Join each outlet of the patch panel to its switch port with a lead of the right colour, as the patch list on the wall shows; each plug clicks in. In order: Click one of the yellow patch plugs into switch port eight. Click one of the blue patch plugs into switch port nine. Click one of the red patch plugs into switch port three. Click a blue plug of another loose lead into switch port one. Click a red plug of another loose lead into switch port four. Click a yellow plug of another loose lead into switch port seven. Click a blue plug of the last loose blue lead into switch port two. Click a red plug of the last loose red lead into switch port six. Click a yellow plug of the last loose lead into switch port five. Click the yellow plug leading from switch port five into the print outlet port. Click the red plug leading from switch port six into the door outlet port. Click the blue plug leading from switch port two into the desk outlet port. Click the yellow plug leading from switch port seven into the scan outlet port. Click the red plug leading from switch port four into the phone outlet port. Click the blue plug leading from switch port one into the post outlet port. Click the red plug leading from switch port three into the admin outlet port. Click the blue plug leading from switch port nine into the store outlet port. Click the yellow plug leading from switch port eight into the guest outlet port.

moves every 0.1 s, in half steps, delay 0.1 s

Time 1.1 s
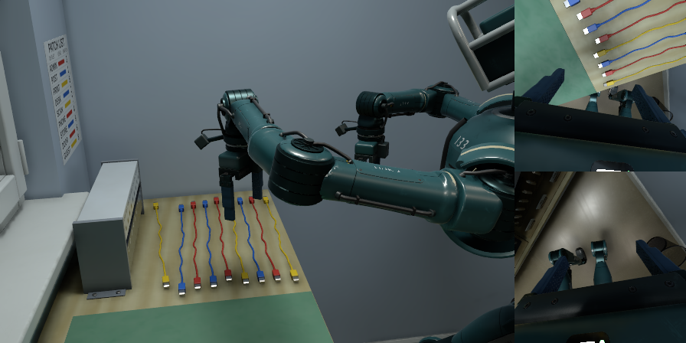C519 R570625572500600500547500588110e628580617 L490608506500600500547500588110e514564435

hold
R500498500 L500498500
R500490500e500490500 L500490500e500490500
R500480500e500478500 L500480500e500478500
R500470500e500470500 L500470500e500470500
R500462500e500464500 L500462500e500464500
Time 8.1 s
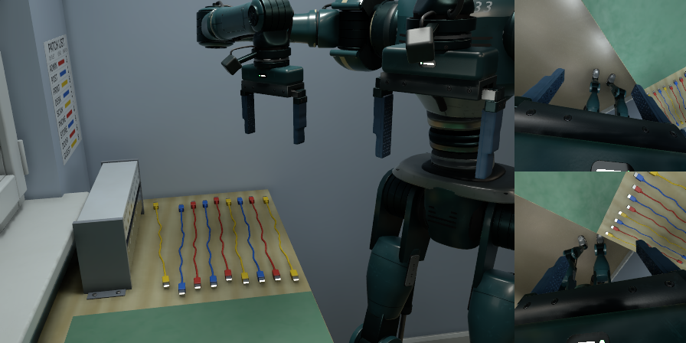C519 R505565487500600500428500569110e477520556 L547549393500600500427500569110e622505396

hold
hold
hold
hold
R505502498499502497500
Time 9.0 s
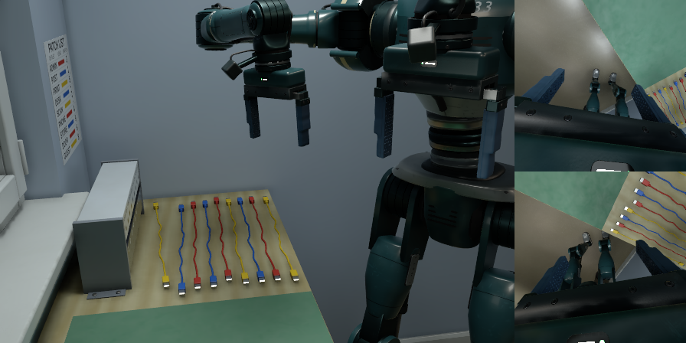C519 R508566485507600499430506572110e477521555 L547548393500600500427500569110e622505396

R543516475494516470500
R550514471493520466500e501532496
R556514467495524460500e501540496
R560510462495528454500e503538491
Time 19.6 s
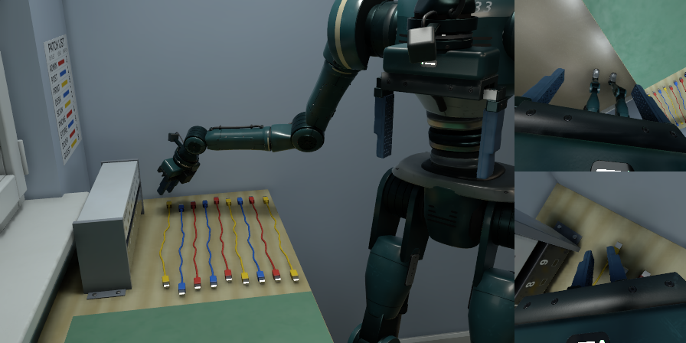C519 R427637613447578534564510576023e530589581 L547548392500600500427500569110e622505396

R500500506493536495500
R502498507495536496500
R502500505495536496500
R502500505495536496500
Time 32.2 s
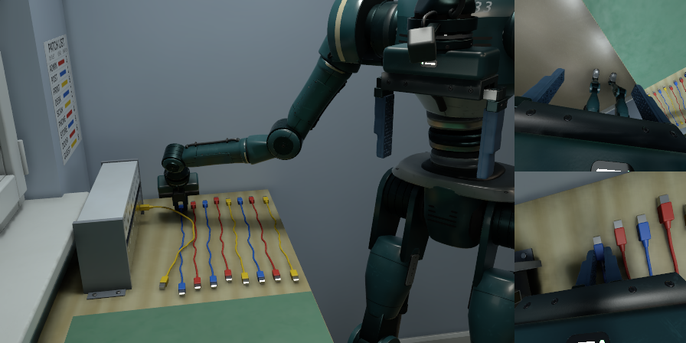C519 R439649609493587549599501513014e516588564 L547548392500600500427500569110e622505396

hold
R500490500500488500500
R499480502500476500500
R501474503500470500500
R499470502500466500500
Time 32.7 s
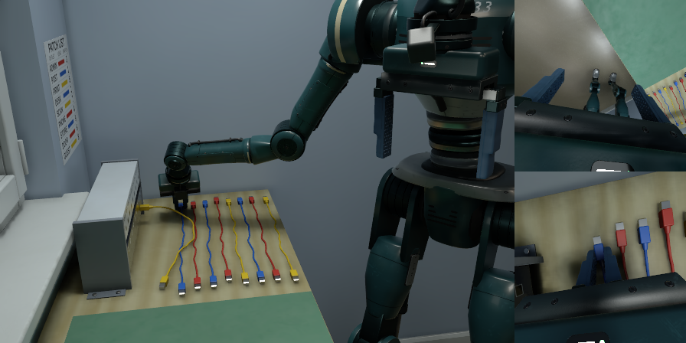C519 R439647609488587549598501522014e519590565 L547549392500600500427500569110e622505396

R494474498500462500500
R489476494500462500500
R487478493500462500500
R488478492498462499500
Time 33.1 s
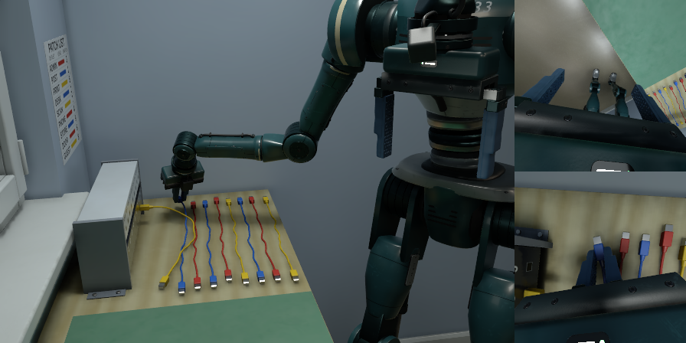C519 R438641608476586544588501547014e526592569 L547548392500600500427500569110e622505396

R486478491498464499500e517496531
R486478491500464500500
R486480491500462500500
R486482491500462500500
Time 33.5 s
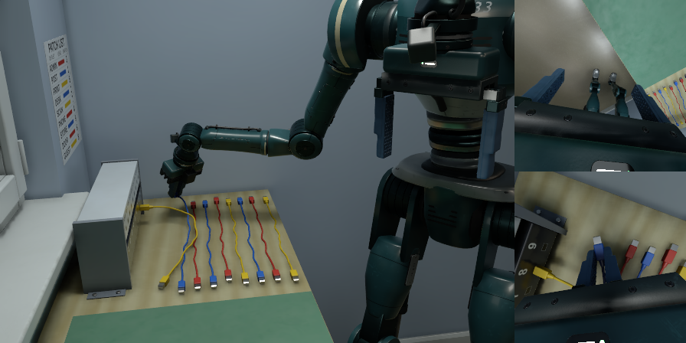C519 R435637606465586536572501570014e530592575 L547549393500600500427500569110e622505396

R484482490500464500500
R483486488500464500500
R481488487498462499500
R482492485498462499500
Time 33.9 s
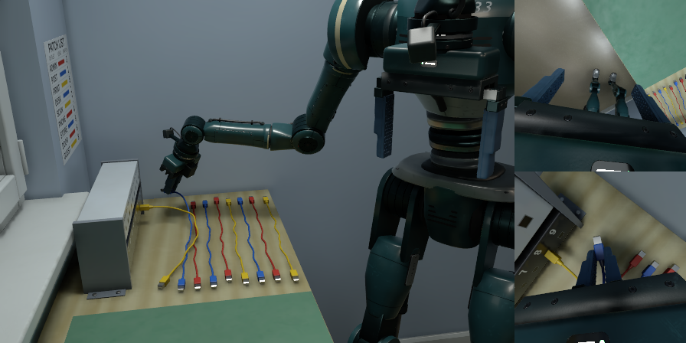C519 R432633604456586525550500587014e531590581 L547548392500600500427500569110e622505396

R482496485499462502500
R484504486499462502500
R482510490500462500500
R484514490500462500500
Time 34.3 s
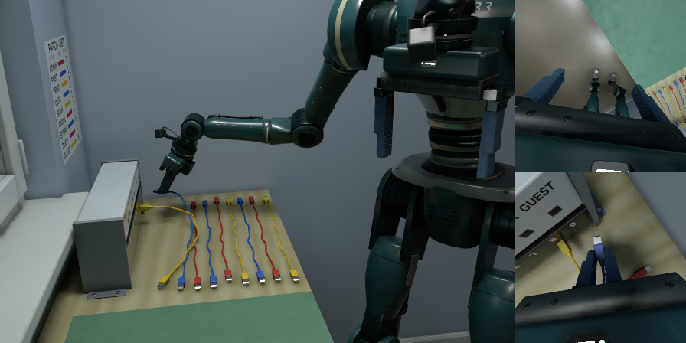C519 R428632600450586511523501597014e531587586 L547548392500600500427500569110e622505396

R486518491500464500500
R488520492500466500500
R489514494500472500500
R493510495500480500500
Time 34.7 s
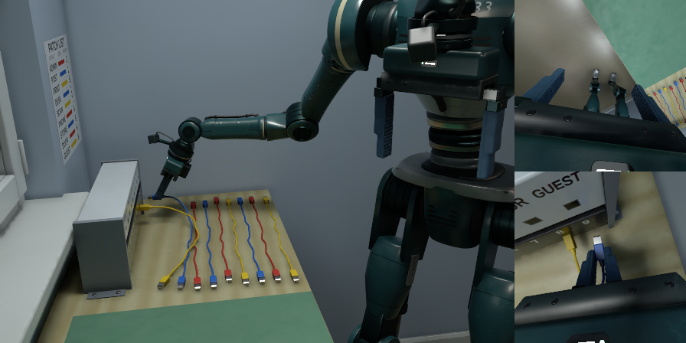C519 R424636598449586498496500600014e527584589 L547548392500600500427500569110e622505396

R497504497500490500500
hold
hold
R488502498499498502500
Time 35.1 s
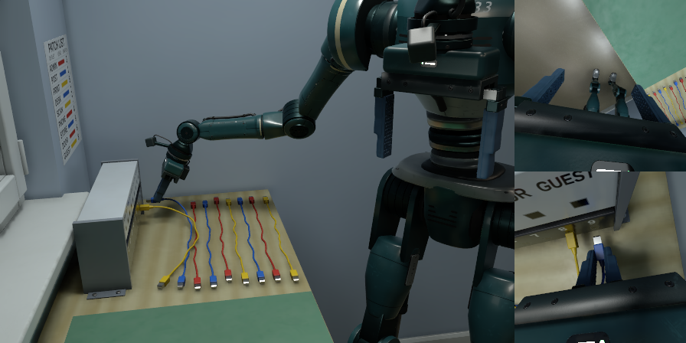C519 R423637598450586493487500599014e526582590 L547548392500600500427500569110e622505396

R476504496
R473504497
R478502496
R480500497
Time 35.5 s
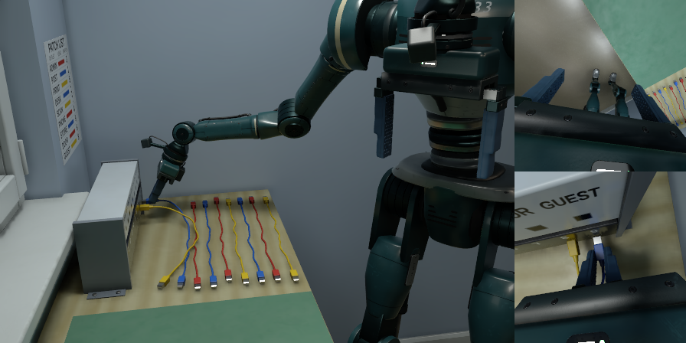C519 R420638597449586493486500599014e522581588 L547548392500600500427500569110e622505396

R478502496
R474502495
R472502494
R474502495
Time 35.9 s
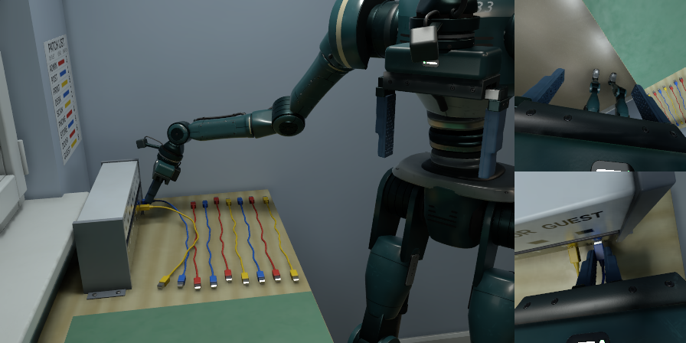C519 R417637597450586493486500599014e518580587 L547548392499600500427500569110e622505396

hold
hold
R480502495
R488502498
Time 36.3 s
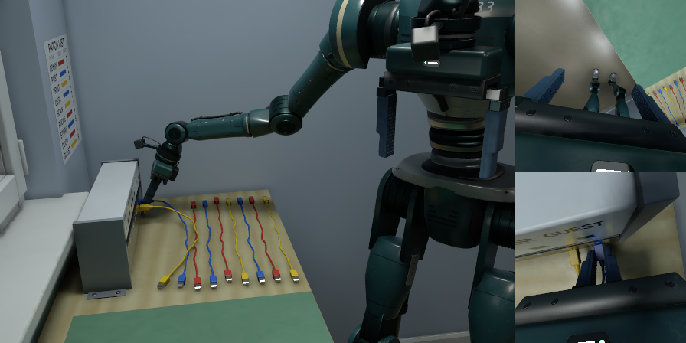C519 R417637597451587493486500599014e517579587 L548548392499600500427500569110e622505396

R496502499
R499502497
hold
hold
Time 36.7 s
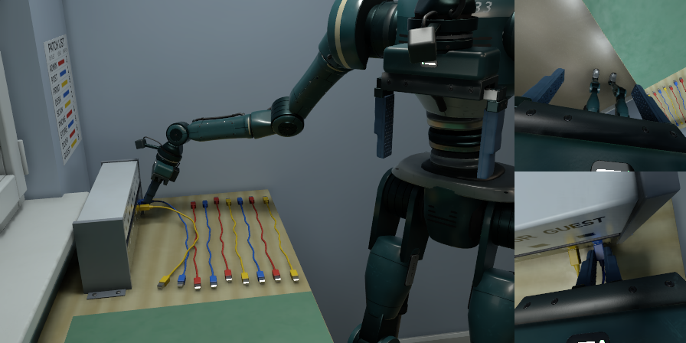C519 R417638597449586493487500599014e518580587 L547549392500600500427500569110e622505396

R497502497497498501510
hold
hold
R500500500
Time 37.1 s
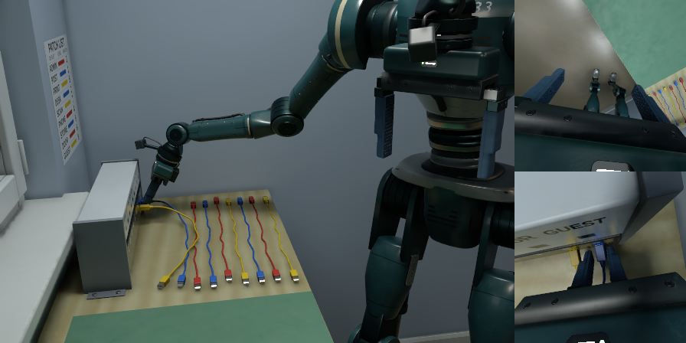C519 R416638597449586492486501599023e518580587 L547548392500600500427500569110e622505396

R504494499
R520478492500494500500
R536466481500488500500
R547472457500476500500
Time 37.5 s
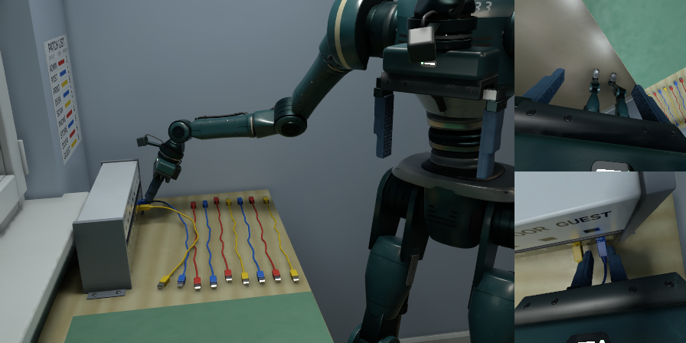C519 R418636596449586491484501599024e520580588 L547548392500600500427500569110e622505396

R548488436500466500500
R546500425500462500500
R541502419500462500500
R539502418500462500500
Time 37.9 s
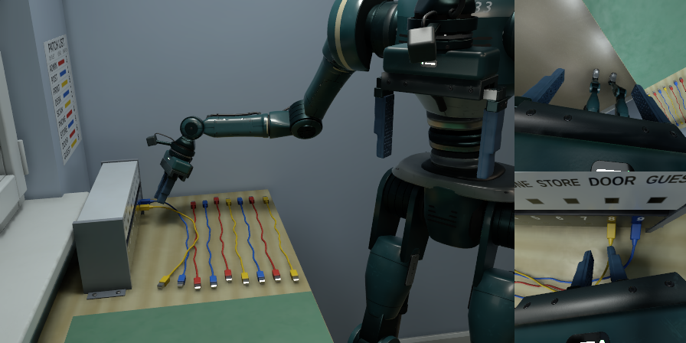C519 R428632584452586481463500593024e530583591 L547548392500600500427500569110e622505396

R536504417498460499500
R533506418499460497500
R534506416500460500500
R534504416500462500500
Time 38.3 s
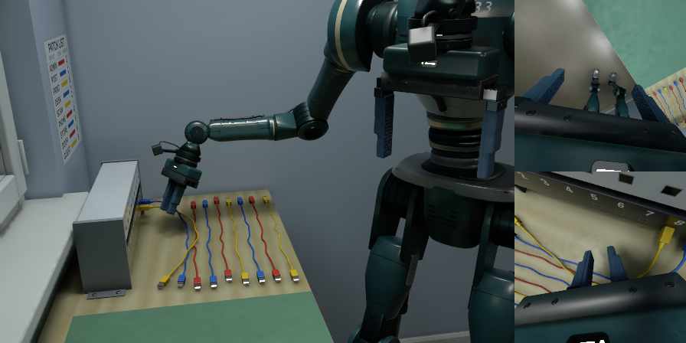C519 R437633564461586467435500576024e533584592 L547548393500600500427500569110e622505396

R534506416500462500500
R534504416498462499500
R534504416498462499500
R536504417500460500500
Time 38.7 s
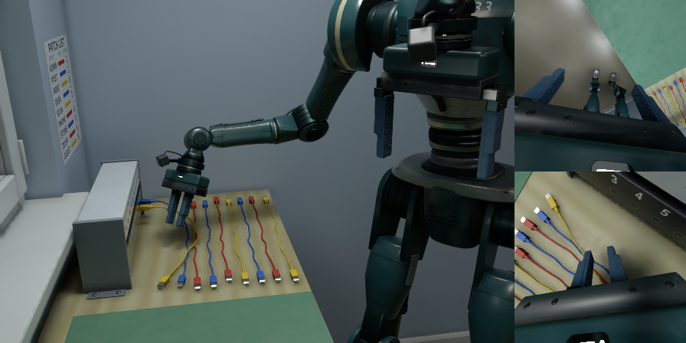C519 R443634548470586459418499557024e533585590 L547548392500600500427500569110e622505396

R535506419500460500500
R535506419500462500500
R535504419500462500500e480508474
R535504419500462500500
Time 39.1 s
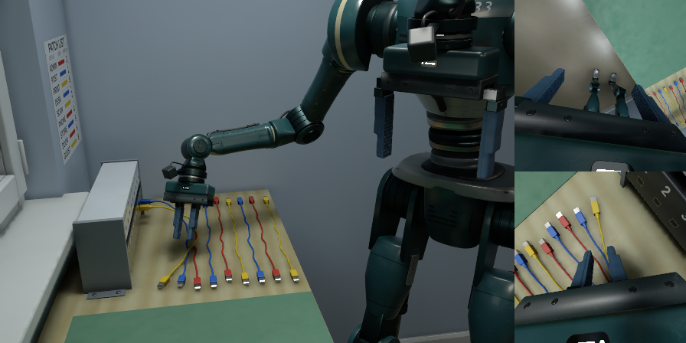C519 R452636528485586452404499528024e529585587 L547548393500600500427500569110e622505396

R535504419500462500500
R534504421500462500500
R533504425500464500500
R528504440500470500500
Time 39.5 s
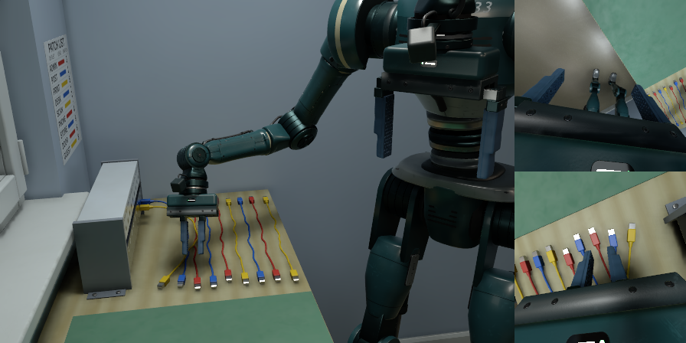C519 R459637510499587450400499500024e524587581 L547548392500600500427500569110e622505396

R519504458498478499500
R510502478
hold
R500498500500500500500
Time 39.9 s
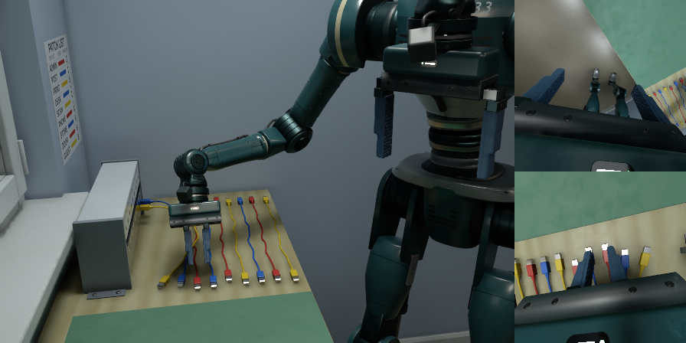C519 R463638503506586450401499487024e520587575 L547548392500600500427500569110e622505396

hold
R500502500
R495520502500504500500
R490536505500508500500
R490540505
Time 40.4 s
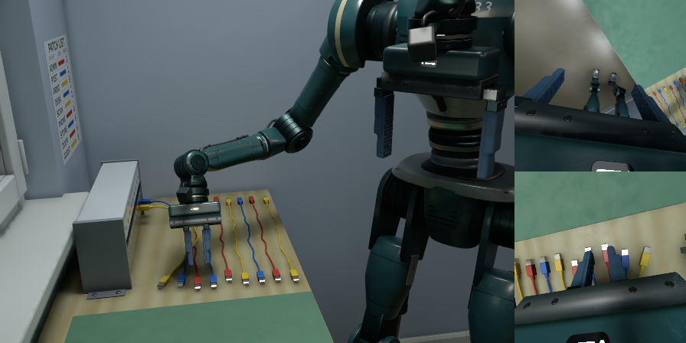C519 R463638503506586450401499487024e520588575 L547548392500600500427500569110e622505396

R492538504500504500500
R497534503
R499528502
R500518500
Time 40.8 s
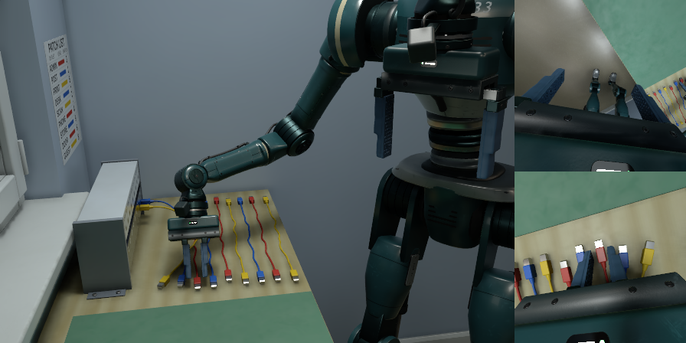C519 R461647504504586450400499491024e521589573 L547548392500600500427500569110e622505396

R500512500
hold
hold
R500502500500500500476
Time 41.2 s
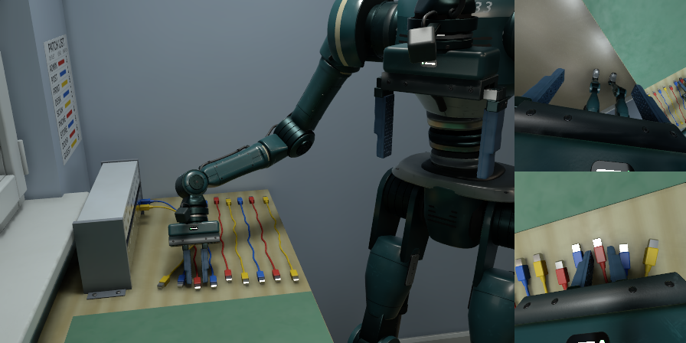C519 R461650504503586450400499491024e521589572 L547548392500600500427500569110e622505396

hold
hold
hold
hold
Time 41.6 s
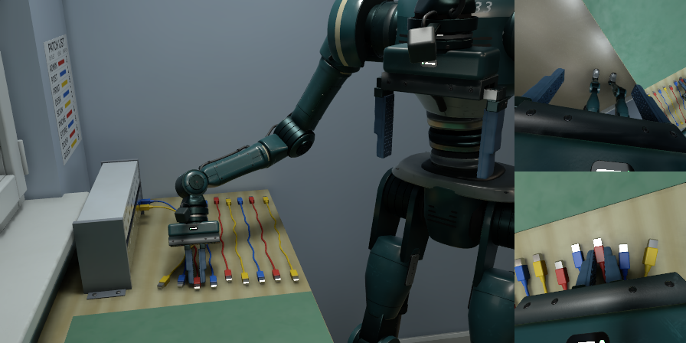C519 R460650504503586450400499491014e521589572 L547548392500600500427500569110e622505396

hold
R496472505500506500500
R490444511502514501500
R479444522502524501500e509494522
R472460531500532500500e514498515
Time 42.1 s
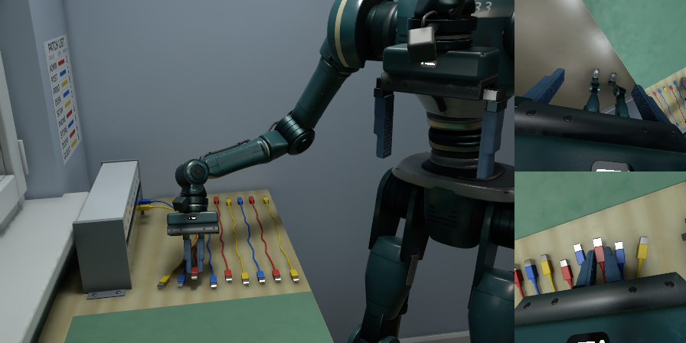C519 R460644505501587450400498496014e522588575 L547549392500600500427500569110e622505396

R469470534498536499500
R467474533500538500500
R469476534500538500500
R470478532500538500500
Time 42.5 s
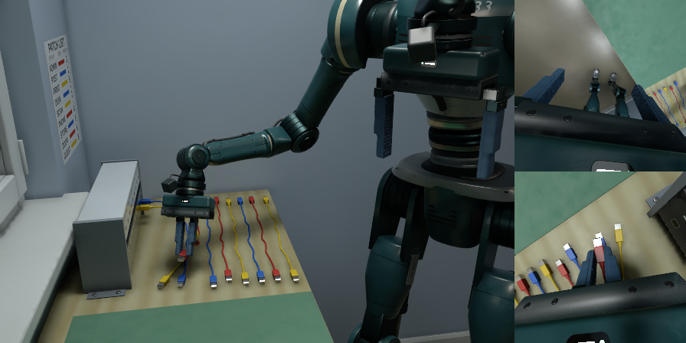C519 R453636513486586452403499525014e525588578 L547548393500600500427500569110e622505396

R472484531500538500500
R474488531500538500500
R477494530500538500500
R477496528500538500500
